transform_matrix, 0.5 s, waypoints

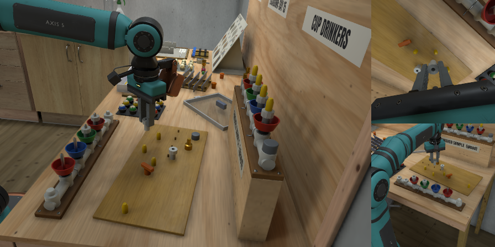R 601 58 121, 1 0 -100, -73 68 0, 23. Camera 729 -625 496, -3 88 -48, 100 6 6
matrix: -0.683 -0.730 0.007 0.601 -0.730 0.683 0.004 0.058 -0.008 -0.003 -1.000 0.121; gripper: 0.023

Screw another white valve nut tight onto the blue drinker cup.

matrix: 0.307 -0.952 -0.007 0.516 -0.952 -0.307 0.003 0.007 -0.005 0.006 -1.000 0.145; gripper: 0.020
